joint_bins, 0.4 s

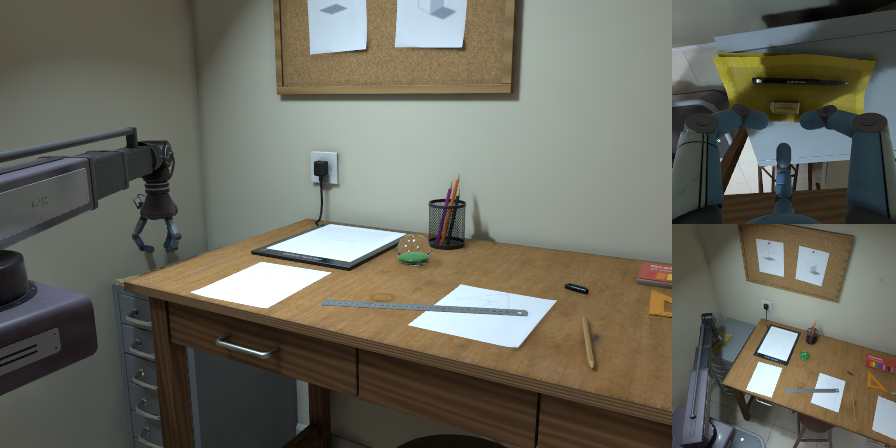R joints -29 141 141 0 -90 65, 684 346 699, 0 0 -100, 80 -60 0, 39, tips 0 -27 133, 24 14 133, -24 14 133. Torso joints 465. Camera -337 -832 1112, 82 52 -23, 53 -85 -2

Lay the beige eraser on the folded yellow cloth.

128 128 128 128 128 128 70 128 128 128 128 128 128 128 128 128 160
